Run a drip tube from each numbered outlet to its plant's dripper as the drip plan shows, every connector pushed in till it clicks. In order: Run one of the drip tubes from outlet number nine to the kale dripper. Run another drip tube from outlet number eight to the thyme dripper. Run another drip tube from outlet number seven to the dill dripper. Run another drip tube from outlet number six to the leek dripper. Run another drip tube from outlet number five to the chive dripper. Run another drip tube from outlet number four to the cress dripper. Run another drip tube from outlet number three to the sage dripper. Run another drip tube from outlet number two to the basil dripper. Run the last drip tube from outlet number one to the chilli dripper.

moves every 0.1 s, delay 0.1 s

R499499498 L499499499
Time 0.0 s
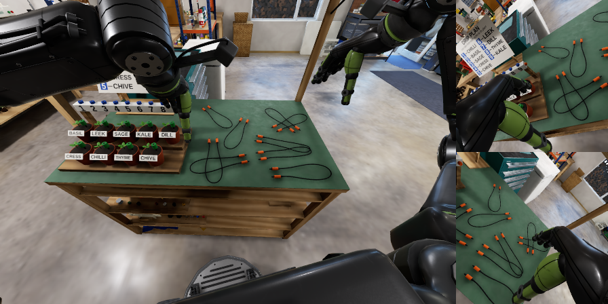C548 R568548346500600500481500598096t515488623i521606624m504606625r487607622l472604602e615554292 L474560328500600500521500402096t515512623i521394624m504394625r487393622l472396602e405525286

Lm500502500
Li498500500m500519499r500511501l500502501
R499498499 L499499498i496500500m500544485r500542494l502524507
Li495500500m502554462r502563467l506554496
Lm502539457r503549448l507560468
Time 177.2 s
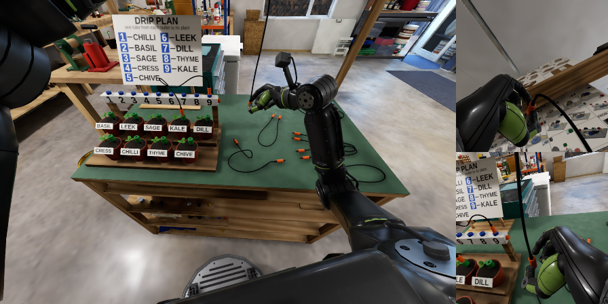C548 R519572366428567520523496597011t517529606i518566607m506543574r490541566l479539560e578604301 L507456381531500595500600500002t518467607i518444608m506455563r489457556l478458550e439511289

Ri500495500
Ri501495500
Ri500495500
Rt501502500i501495500
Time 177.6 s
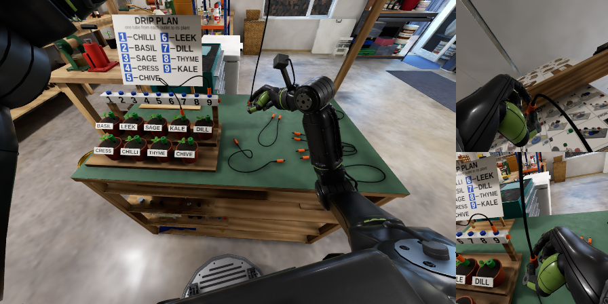C548 R518573366428567520523496597003t517533607i518559608m506543574r490541566l479539560e578604300 L507456381531500595500600500002t518467607i518444608m506455563r489457556l478458550e439511289

Rt501500499i500499499
Rt501503497i501497497m500500498r500500497l500501498
Rt500506496i501494496m500500497l501500497
Rt500506497m500500497r500500497l501501497
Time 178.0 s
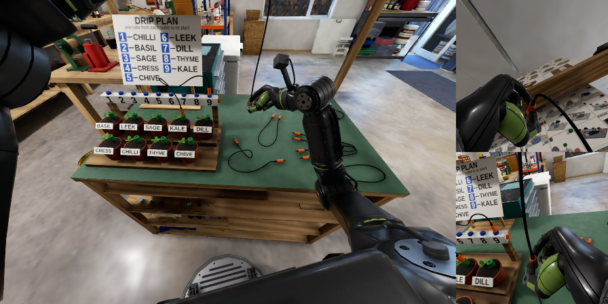C548 R518573366428567520523496597001t518534605i519557607m506544572r491541564l479539558e578604300 L507456381531500595500600500002t518467607i518444608m506455563r489457556l478458550e439511289

Rt500507498i501493498m500500497r499500497l501501497 Lt500496498i502507496
Rm500500497
R499497500t501508496i501492496m500500497r500500497l500500498 L497501498499500499500
R499486504500501500500t502510495i502491495m500500497l500500498 L491515500494500495500
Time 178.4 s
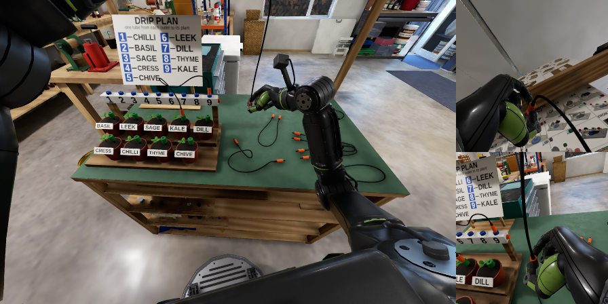C548 R518573366428567520523496597001t517534606i519557608m506544569r490541561l479540555e578604300 L507457381531500595500600500002t517467607i520444608m506455563r489457556l478458550e439511289

R498474509500502500500m500500497r500501497l500500498 L484530502489499491500
R498469512500502499500t501511495i502490494m500500497l500501498 L479537503487498489500e480509502
R498469512500502499500m500500497r500501498l500501498 L479538503486497489500t501495497i500507496
R498469511501502500500 L481537502486497489500t501494497i500508495
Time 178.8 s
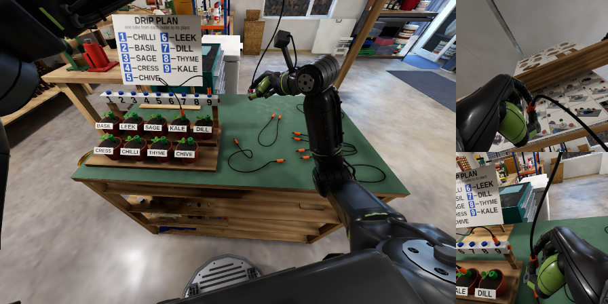C548 R518561371429568521526496597000t517535605i519556607m506544565r490541558l478541552e575594309 L499472383530513595516597481002t517466607i520444608m506455563r489457556l478458550e430515290

R499468510501503500500m500501498r500501498l500501499 L482537502485498489500t501493496
R499469511 L481537502486498489500t501492496i502510494e485511502
R498468512500503500500t501507498i501493497m500501499r499501499 L480537502486498489500t501491495i502511493e485511501
R498469511500503500500t501504499i501495498 L480538503486498489500e487513502
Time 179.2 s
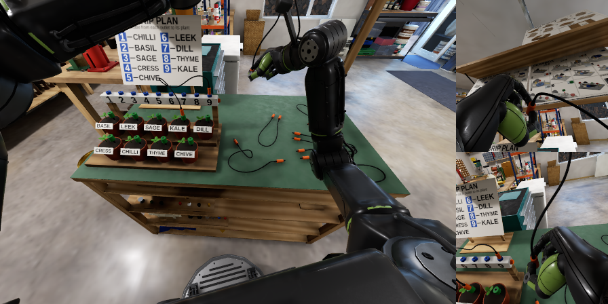C548 R518549376430567524529496596000t517535605i519556607m506545563r490542556l478542551e572586314 L492488384530526592530588465001t517466606i519444608m506455563r489457556l478458550e424519291

R498469511501502499500 L480537503486498489500e488514502
R499469511501502499500 L481537503485498490500e488514502
R499468511500503500500 L481537503485498490500e488515502
R498469511500503500500 L480537503486498489500t503495498i496507495e488515501
